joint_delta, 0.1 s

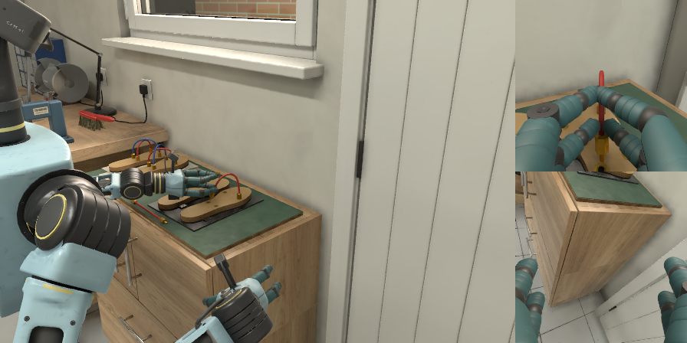R joints -40 17 34 141 -94 72 -172, 339 -234 70, 56 68 -48, 83 -41 38, 112, tips 19 -66 131, 19 66 131, -19 66 131, -19 -66 131. L joints 4 46 -22 112 23 -11 111, 580 188 99, 89 -45 -10, -45 -89 0, 0, tips 19 1 130, 19 -7 133, -19 -8 133, -19 9 133. Torso joints 626. Base. Camera -99 -772 599, 62 69 -37, 74 -67 -1

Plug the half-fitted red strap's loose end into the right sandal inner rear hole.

Rr500500500 L487498501491496518496500t500466469i500550444m500551445r500449446
